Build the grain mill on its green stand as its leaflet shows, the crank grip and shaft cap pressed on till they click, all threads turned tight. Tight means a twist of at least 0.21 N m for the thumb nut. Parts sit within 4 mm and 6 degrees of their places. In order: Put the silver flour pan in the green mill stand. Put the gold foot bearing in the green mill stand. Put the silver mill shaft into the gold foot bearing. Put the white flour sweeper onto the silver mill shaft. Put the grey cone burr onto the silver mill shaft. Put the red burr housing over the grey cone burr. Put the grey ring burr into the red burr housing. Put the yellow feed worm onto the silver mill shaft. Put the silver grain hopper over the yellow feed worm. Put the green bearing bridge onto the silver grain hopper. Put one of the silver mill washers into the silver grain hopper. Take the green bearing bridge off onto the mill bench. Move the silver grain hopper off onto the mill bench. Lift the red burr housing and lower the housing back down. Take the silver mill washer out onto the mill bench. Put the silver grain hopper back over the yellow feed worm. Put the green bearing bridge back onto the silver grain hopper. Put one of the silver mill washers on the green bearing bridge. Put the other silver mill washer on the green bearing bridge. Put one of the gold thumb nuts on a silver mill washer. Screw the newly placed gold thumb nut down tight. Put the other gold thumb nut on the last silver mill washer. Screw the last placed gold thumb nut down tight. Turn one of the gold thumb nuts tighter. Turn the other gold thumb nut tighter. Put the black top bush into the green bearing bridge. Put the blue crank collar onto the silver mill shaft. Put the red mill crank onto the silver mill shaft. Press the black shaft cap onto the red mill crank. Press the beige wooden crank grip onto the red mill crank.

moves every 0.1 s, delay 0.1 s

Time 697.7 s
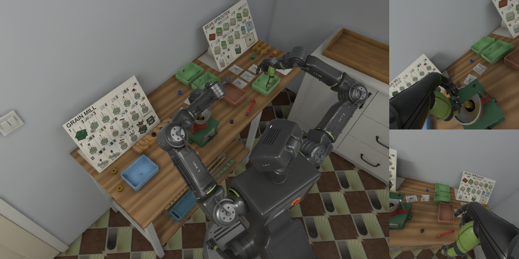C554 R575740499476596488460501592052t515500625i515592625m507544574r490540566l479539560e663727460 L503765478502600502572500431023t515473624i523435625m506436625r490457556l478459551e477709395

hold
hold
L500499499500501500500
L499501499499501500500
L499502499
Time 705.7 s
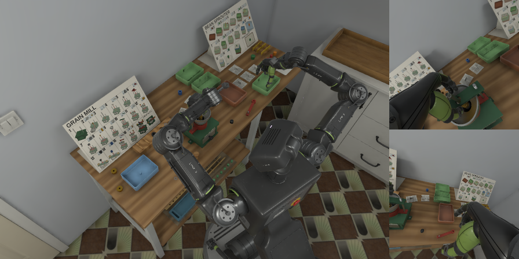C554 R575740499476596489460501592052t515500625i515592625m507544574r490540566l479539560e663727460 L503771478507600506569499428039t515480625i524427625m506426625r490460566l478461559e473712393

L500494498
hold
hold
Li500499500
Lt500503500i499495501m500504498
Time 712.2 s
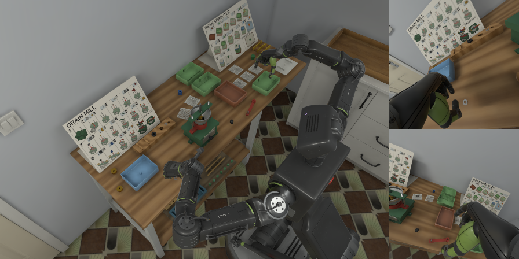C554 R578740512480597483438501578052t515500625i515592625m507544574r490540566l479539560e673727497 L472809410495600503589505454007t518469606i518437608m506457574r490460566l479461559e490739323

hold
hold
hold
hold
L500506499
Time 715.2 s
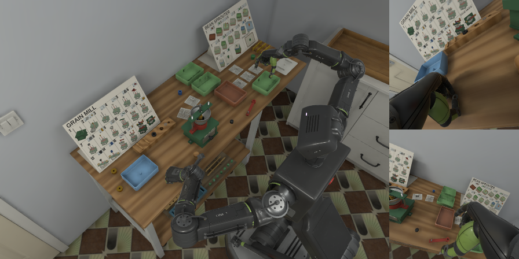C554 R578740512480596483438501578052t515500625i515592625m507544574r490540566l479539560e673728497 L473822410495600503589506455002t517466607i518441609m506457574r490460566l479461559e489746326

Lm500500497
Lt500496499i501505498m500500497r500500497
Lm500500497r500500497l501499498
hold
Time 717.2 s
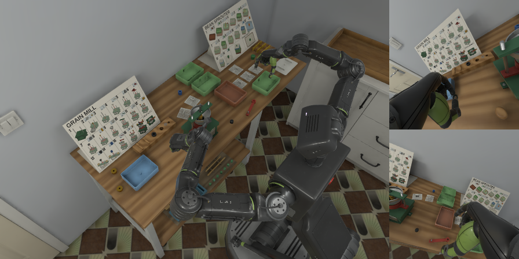C554 R578740512480597483438501578052t515500625i515592625m507544574r490540566l479539560e672727497 L480780431495600503590506458003t518467607i519442608m506456565r490458558l478458552e490727341

L512465531500498500500e509478534
L514475536
L516486542500498500500
L517495545500498500500
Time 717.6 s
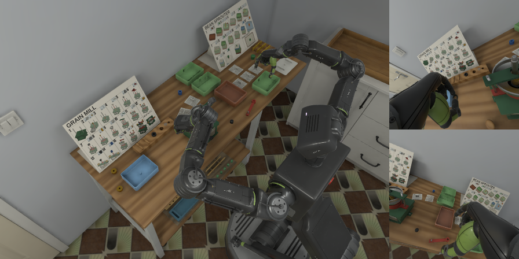C554 R578740512480597483438501578052t515500625i515592625m507544574r490540566l479539560e672727497 L484768443495600502591506459003t518467607i519442608m506456565r490458558l478458552e493718356

L516500543500498501500e515496546
L515502537501498501500
L510503525
L505505512
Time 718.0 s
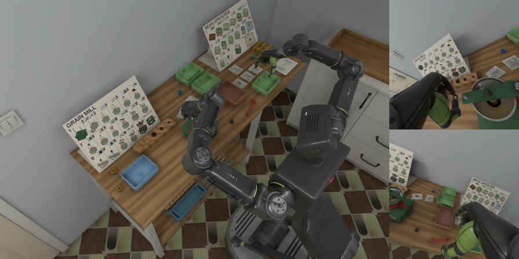C554 R578740513480596483438501578052t515500625i515592625m507544574r490540566l479539560e673727497 L492767464495600502593506463003t518467607i519442608m506456565r490458558l478458552e499716376

L502503504
hold
hold
hold
L499501498
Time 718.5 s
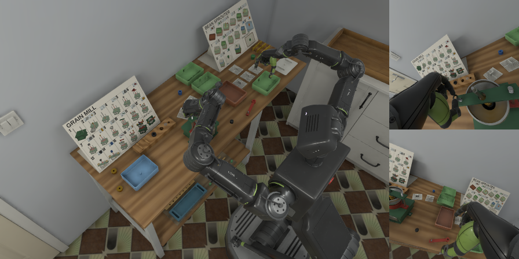C554 R578740512480597483438501578052t515500625i515592625m507544574r490540566l479539560e673727497 L493769466494600502593506463003t518467607i519442608m506456565r490458558l478458552e501717380

L498502498
L499502498
L500502499
L500501499
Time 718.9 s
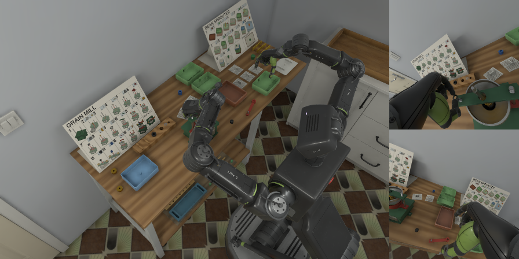C554 R578740512480596483438501578052t515500625i515592625m507544574r490540566l479539560e673727497 L492770466494600503593506463003t518467607i519442608m506456565r490458558l478458552e500718380

Lt500495497i500504499
L500499498
hold
Lt500497498
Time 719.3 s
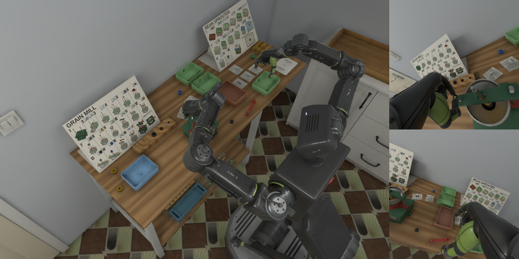C554 R578740512480596483438501578052t515500625i515592625m507544574r490540566l479539560e673727497 L492770466494600503593506463003t518467606i518442609m506456565r490458558l478458552e500718380

Lt500498499i501503498m500500501r500500501l501501501
Lm500500502
L501500498r500500502l501501502
Lm500500502
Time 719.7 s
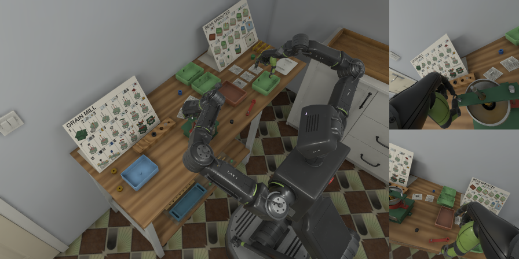C554 R578740512480596483438501578052t515500625i515592625m507544574r490540566l479539560e673727497 L492770466494600503593506463003t518466606i518441609m506456566r490458559l479459553e500718380

hold
hold
L501499499
hold
hold
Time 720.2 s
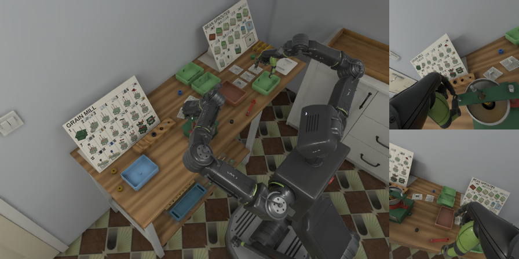C554 R578740512480596483438501578052t515500625i515592625m507544574r490540566l479539560e673727497 L493771466494600503593506463003t518466606i519441609m506456567r490458560l479460554e500718380

hold
L500500498
L500501498
L500502499
L501502499
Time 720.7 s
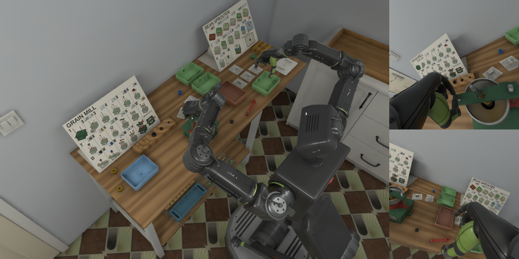C554 R578740512480596483438501578052t515500625i515592625m507544574r490540566l479539560e673727497 L493771466494600503593506463003t518466606i519441609m506456567r490458560l479460554e500718380

hold
L500501498
hold
hold
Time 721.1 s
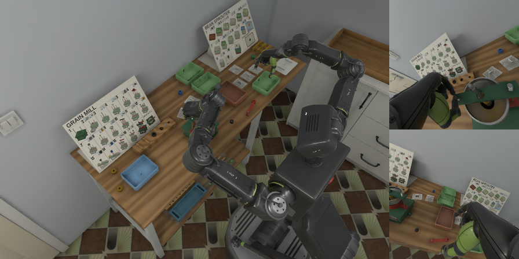C554 R578740512480596483438501578052t515500625i515592625m507544574r490540566l479539560e673727497 L493772466494600503593506463003t518466606i519441609m506456567r490458560l479460554e500719380

hold
L500500499
L500502499
L500504499
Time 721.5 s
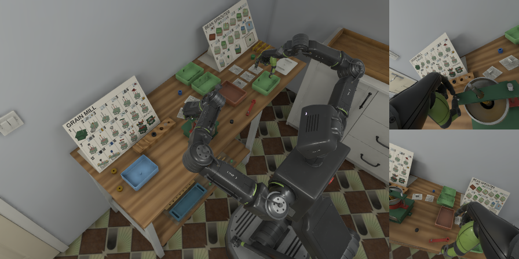C554 R578740512480596483438501578052t515500625i515592625m507544574r490540566l479539560e673727497 L493772466494600503593506463003t518466606i519441609m506456567r490458560l479460554e500719380

L500504498
L500503498
L500503499
hold
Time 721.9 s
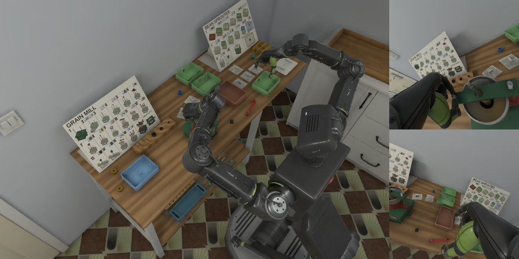C554 R578740512480596483438501578052t515500625i515592625m507544574r490540566l479539560e673727497 L493775466494600503593506463003t518466606i519441609m506456567r490458560l479460554e499720380

hold
hold
Lt500499500i500502499
Lt501500500i500501500
Lt500502500i500498500
